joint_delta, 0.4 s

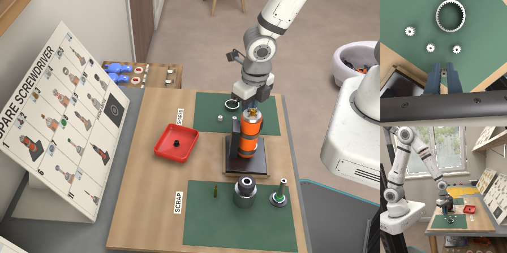R joints -26 21 136 0 23 50, 379 159 50, 0 0 -100, -39 -92 0, 10. Torso joints 450. Camera 201 911 734, 31 -65 -70, -90 -43 1

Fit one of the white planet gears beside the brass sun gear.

R481393465500643519490
